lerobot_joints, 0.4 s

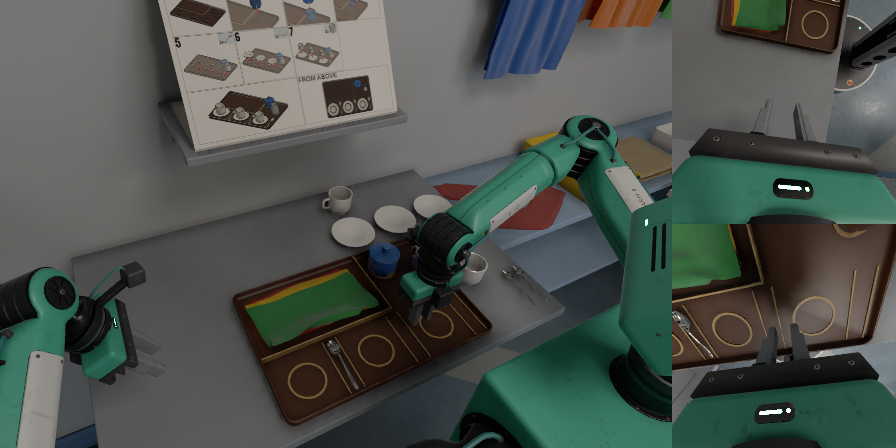R joints 106 19 -100 122 -79 77 -79, 393 4 59, 0 1 -100, 0 -100 -1, 20. L joints 71 90 -56 103 122 -96 -71, 444 487 156, 1 -49 -87, -100 0 -1, 30. Torso joints 477. Base. Camera 0 461 774, 65 -39 -65, -46 -88 8
{"right_j1.pos": 106.4, "right_j2.pos": 18.8, "right_j3.pos": -100.0, "right_j4.pos": 122.3, "right_j5.pos": -79.2, "right_j6.pos": 77.3, "right_j7.pos": -79.2, "right_grip.pos": 18, "left_j1.pos": 71.0, "left_j2.pos": 90.4, "left_j3.pos": -55.5, "left_j4.pos": 103.4, "left_j5.pos": 122.1, "left_j6.pos": -96.1, "left_j7.pos": -71.2, "left_grip.pos": 27, "t1.pos": 476.6, "forward.pos": 0.0, "left.pos": 0.0, "turn_left.pos": 0.0}

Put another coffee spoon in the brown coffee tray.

{"right_j1.pos": 107.5, "right_j2.pos": 32.8, "right_j3.pos": -101.9, "right_j4.pos": 130.0, "right_j5.pos": -79.9, "right_j6.pos": 78.6, "right_j7.pos": -85.5, "right_grip.pos": 18, "left_j1.pos": 71.1, "left_j2.pos": 90.4, "left_j3.pos": -55.5, "left_j4.pos": 103.3, "left_j5.pos": 122.0, "left_j6.pos": -96.2, "left_j7.pos": -71.2, "left_grip.pos": 27, "t1.pos": 475.8, "forward.pos": 0.0, "left.pos": -0.1, "turn_left.pos": 0.0}
